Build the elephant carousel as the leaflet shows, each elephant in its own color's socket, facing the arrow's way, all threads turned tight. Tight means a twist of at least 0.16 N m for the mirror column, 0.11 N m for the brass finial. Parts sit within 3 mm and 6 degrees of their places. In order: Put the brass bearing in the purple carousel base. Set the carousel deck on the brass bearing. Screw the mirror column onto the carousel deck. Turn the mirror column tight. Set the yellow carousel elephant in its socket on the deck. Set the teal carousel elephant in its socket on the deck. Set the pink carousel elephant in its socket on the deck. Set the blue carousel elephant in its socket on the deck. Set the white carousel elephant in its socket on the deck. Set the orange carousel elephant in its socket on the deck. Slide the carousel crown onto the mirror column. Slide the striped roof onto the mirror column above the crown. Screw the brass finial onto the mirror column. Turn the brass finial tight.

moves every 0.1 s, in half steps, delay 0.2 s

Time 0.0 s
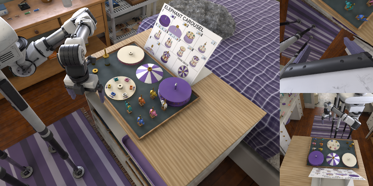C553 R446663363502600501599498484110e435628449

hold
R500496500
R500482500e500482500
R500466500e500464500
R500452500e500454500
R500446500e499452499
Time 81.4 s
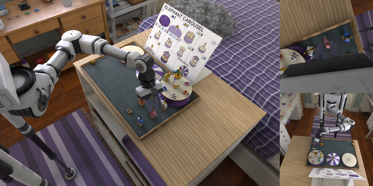C553 R514696373519592465412500452023e421647434

R500500500500500500477
hold
hold
hold
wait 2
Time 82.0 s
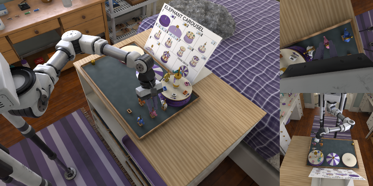C553 R514696373519592465412500452010e421647434

hold
hold
R500490500
R500474500
R504452504500496500500
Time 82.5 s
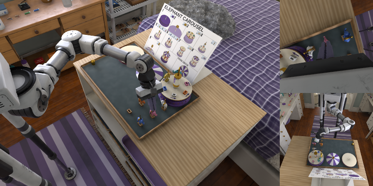C553 R514696373519592465412500452003e421647434

R513430509500490500500
R521428516499480501500
R525442520500470500500
R528458523500464500500
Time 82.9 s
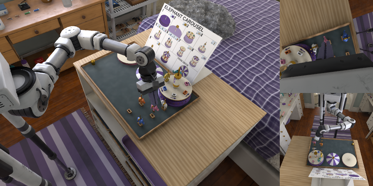C553 R516685374521592466415500447003e422642434

R528468523500462500500
R528474523500460500500
R528476523500460500500
R526476521501462499500
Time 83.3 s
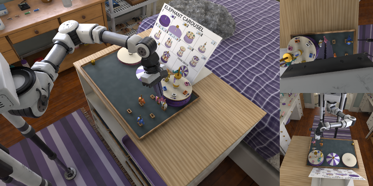C553 R522676379529592472432499427003e423634433

R526476521501462499500
R525478523500462500500
R527476524500462500500
R525476523500462500500
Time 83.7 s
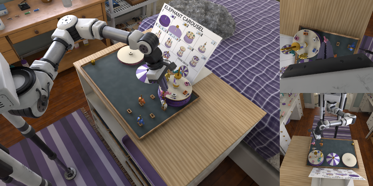C553 R527671384536592482456500410003e424627432

R525476523500462500500
R525476523500462500500
R525476523501462499500
R525476523501462499500
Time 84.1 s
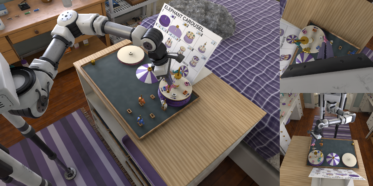C553 R533666389539592493483499401003e427621430

R522476523500462500500
R522476523501462501500
R525476523501462501500e527480482
R524476522500462500500e533502487
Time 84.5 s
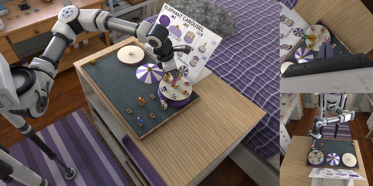C553 R538661393540592504511500401003e430614426

R522476523500460500500e533506487
R522476523501460499500e530490482
R524476522501462499500e532484477
R522476523500462500500e536500481
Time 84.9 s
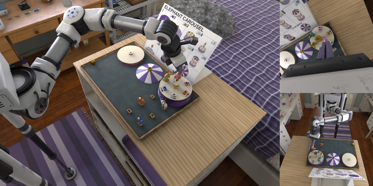C553 R543656398537592515539500408003e437613423

R522478523500462500500e540504480
R522478523501462501500e539496476
R521476522501462501500e535486470
R521476522500462500500
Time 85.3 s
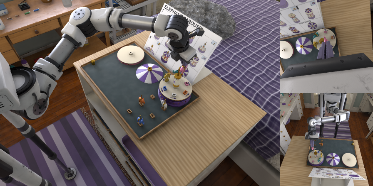C553 R548651403531592525563500423003e444612419

R524478522501462499500
R525482523501462499500
R525488523500462500500
R524496524500462500500
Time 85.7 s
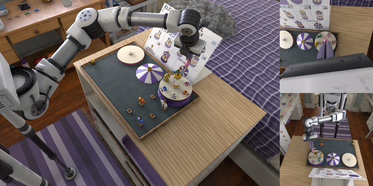C553 R553646408523592533583500444003e452609412

R524506524503462500500
R519518520503462500500
R515528513500462500500
R509536511500462500500
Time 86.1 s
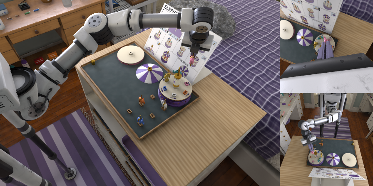C553 R558646413512592538595500469003e461609404

R505540507500462500500
R500550503500462500500
R497564500500466500500e522524488
R497578500503474500500
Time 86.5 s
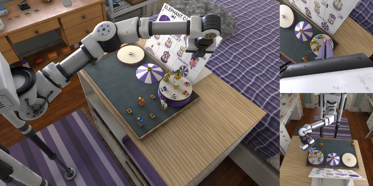C553 R559653415501592539600500497003e469614398

R499586501
R500578500500496500500
R500558500
R499534499
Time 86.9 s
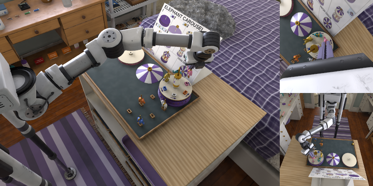C553 R559670415495591540599500513003e472620397

R500514500
hold
R500500500
hold
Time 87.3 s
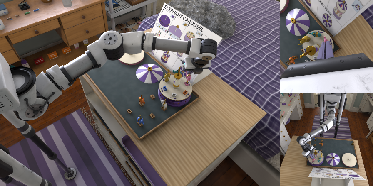C553 R559677415495592540599500513003e472624399

R500504500500500500509
R501510499
R501514499
R500512500499500499509
R500510500499500499509
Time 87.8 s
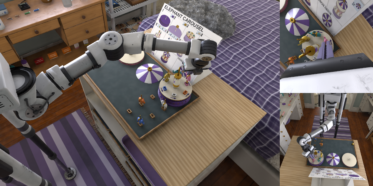C553 R559678415495592540599500513004e472624399

R500506500
R500506500500500500509
R500504500
R500504500
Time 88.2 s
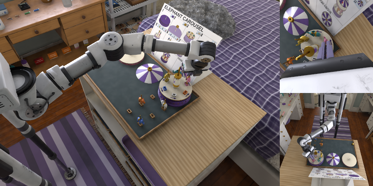C553 R559680415496592539599499513004e472626399

R500504500
R500506500
R500506500
R500504500
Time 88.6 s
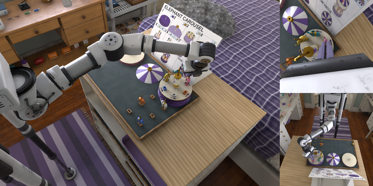C553 R559681415496592539599499513004e472626400

R500504500
R500504500
hold
hold
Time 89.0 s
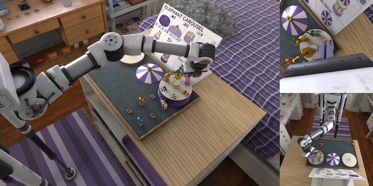C553 R559682415496592539599499513004e472626400

hold
R500500500500500500510
R500500500500500500508
hold
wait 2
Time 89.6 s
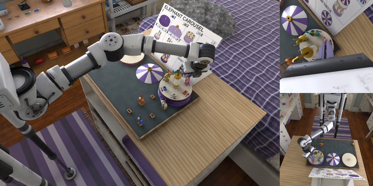C553 R559682415496592539599499513004e472627400

hold
hold
hold
R500484500
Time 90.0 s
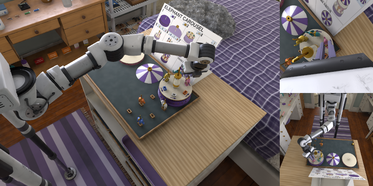C553 R559682415496592539599499513012e472627400

R500464500
R499436499
R494418495500502500500
R481414482499508501500
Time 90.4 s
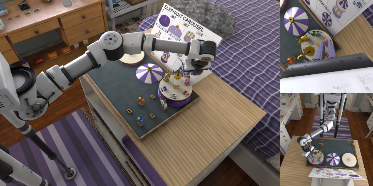C553 R559677415496592539599499513012e472625399

R462426468497514503503
R443456453496522502500
R429486438496530502506
R420512433496532502500
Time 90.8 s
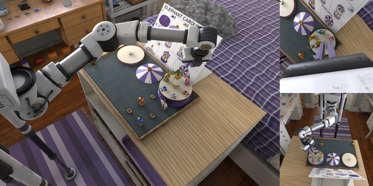C553 R554660410498592538600500506012e467615401

R419526429496534502508
R419532429496534502500
R417534427497534500500e445502539
R417534427497534500500e452508535
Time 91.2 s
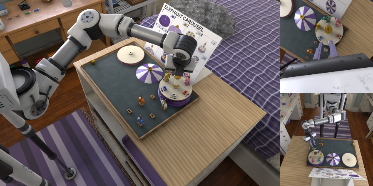C553 R537663396507593536598500481020e453610412

R419534429497536500504e457508529
R419532429499536501500e463506523
R419532429500534500500
R420534430501532499500
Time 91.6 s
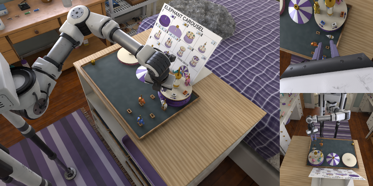C553 R520670381516593533590500457024e442610420

R425538434501530499500
R441550449500524500500
R460558464499514501500
R478554480499506501500
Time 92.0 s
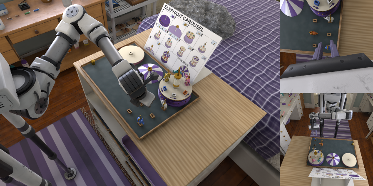C553 R503677367525592530578500437024e437611422

R491542492
R497524497
R499508499500500500500
R500500500
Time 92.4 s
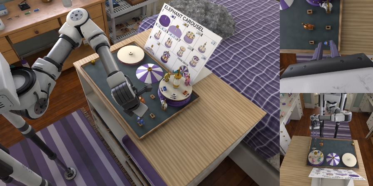C553 R499688363525592529575500434024e439615423

hold
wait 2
R500508500
R500516500
R501528499
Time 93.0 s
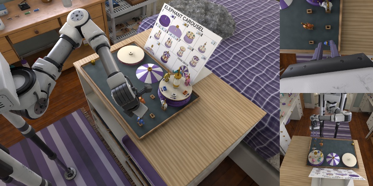C553 R499688363525592529575500434024e439616423

R501534499
R500532500
R500522500
R500512500
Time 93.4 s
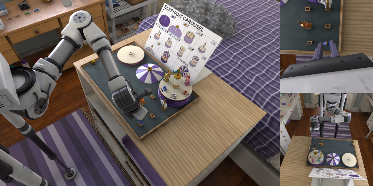C553 R499693363525592529575500434024e441618423

hold
hold
hold
R500498500500500500476
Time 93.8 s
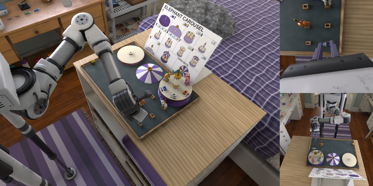C553 R499696363525592529575500434024e442620423

hold
R500500500
hold
hold
hold
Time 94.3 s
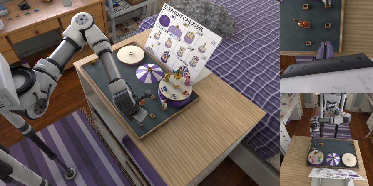C553 R499696363525592529575500434004e442620423

R500492500
R500476500
R509458514500502500500
R527446536500506500500
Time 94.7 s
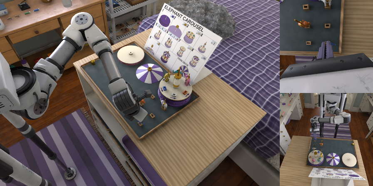C553 R499695363525592529575500434003e441619423

R544448559500514500500
R555458577500520500500
R561466585500524500500
R563468585501524499500
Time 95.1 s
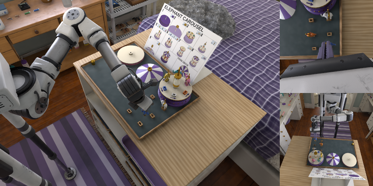C553 R506685372527593527570500429003e435615425

R562470586501524499500
R562470586501524499500
R563470585499524499500
R560474582499522499500
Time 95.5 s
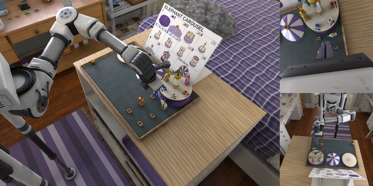C553 R519678390531593522556500417003e427617428

R547490567501516499500
R527514538
R512522514
R503514503
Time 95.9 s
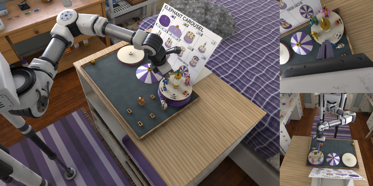C553 R531674406534593517545500411003e426620429

hold
hold
hold
R500506500500498500509
R499512499500496500500
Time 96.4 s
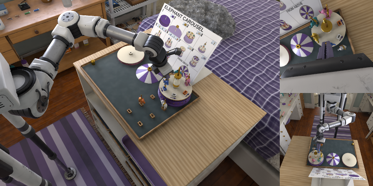C553 R531677407534592517545500411003e427622430

R499514499
R500510500
R500508500
R500506500500500500509
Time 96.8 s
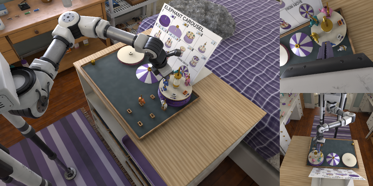C553 R531679407534592518546500411003e427622430

R500506500
R500504500500500500509
R500504500
R500504500
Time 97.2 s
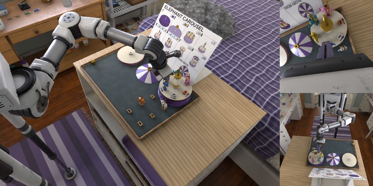C553 R531680407534592518546500411004e427623430

R500506500
R500506500
R500506500
R500504500
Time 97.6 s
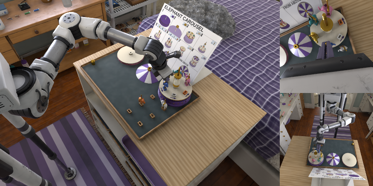C553 R531681407534592518546500411004e427623430

hold
hold
R500500500500500500510
R500500500500500500508
hold
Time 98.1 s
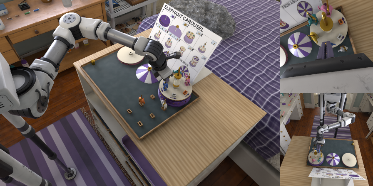C553 R531682407534592518546500411004e427624430

hold
hold
hold
hold
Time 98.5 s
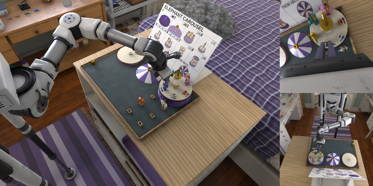C553 R531682407534592518546500411012e427624430

hold
R500488500
R500472497499500501500
R498458487496496504500
R497456473492492506505
R497476462489486512500
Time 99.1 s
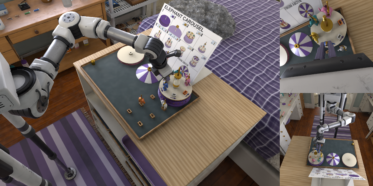C553 R531678406533593517547500412012e427622430

R496500453484480518509
R496514448482478519500
R495518449484476521503
R495522452484476521500
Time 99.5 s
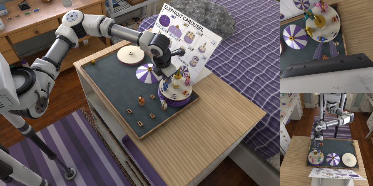C553 R530675398522597511557497418021e433619427

R495528455487478520500
R494538465488480519500
R496544475489482517500
R498542485493488510500
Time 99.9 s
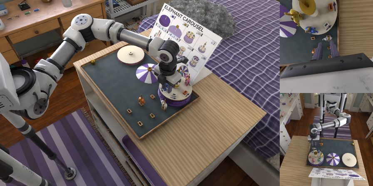C553 R529680388506600504570498429024e442621423

R500534492
R500518497
hold
hold
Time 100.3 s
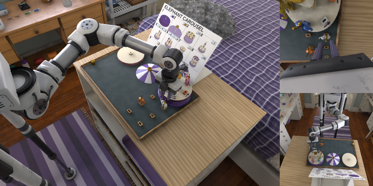C553 R529688385500600500575500434024e446626422

hold
R500508503
R499518501
R500530500
R501534499
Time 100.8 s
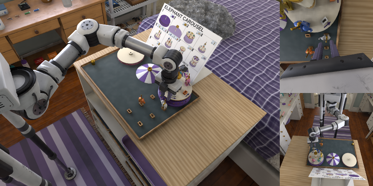C553 R529689385500600500575500434024e446626422

R500530500
R500522500
R500512500
hold
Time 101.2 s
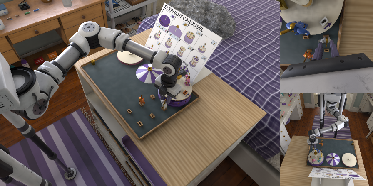C553 R529696385500600500575500434024e446629423

hold
hold
R500500500500500500476
hold
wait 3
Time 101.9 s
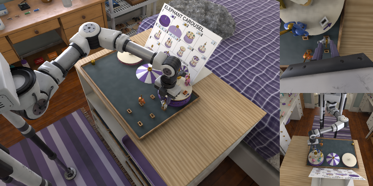C553 R529697385500600500575500434024e447630423

hold
R500490500e499504501
R500474500
R501462501500506500500
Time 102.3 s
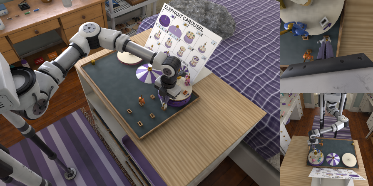C553 R529697385500600500575500434003e447630423

R503456503500518500500
R504462504500528500500
R504476504500534500500
R503486503500538500500
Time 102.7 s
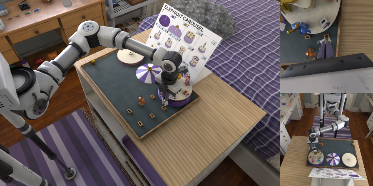C553 R529690385500600500571500430003e446628422

R503488503500540500500
R503488503500540500500
R504490504500538500500
R504490504500538500500
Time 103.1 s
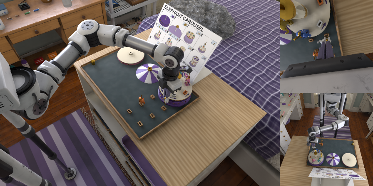C553 R530685386500600500550500413003e446627422

R504490504500538500500
R504490504500538500500
R504490504500540500500
R506490505500540500500
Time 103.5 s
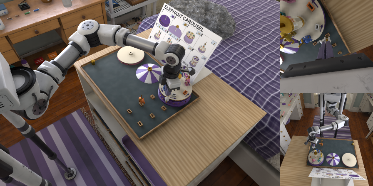C553 R531683387500600500523500403003e447627422

R506492505500538500500
R506492505500538500500
R507492504500538500500
R507490504500538500500
